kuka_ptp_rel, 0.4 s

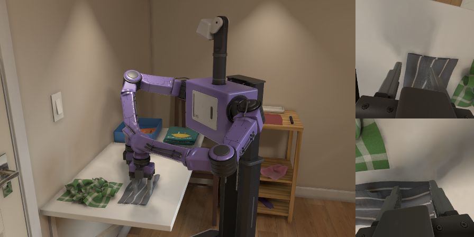R joints 106 30 51 108 -67 -67 125, 442 -110 809, 0 0 -100, -56 -83 0, 57. L joints 68 33 101 98 35 111 -104, 490 93 838, 1 0 -100, 75 -66 1, 51. Torso joints 726. Base. Camera 953 1180 1526, -48 -82 -31, -86 50 0

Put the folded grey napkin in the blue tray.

R: PTP_REL {A1 0.47, A2 0.54, A3 1.31, A4 2.49, A5 -0.04, A6 -1.66, A7 -11.42}
R: GRIP(53.7)
L: PTP_REL {A1 -0.02, A2 0.02, A3 -0.01, A4 0.06, A5 -0.03, A6 -0.01, A7 0.05}
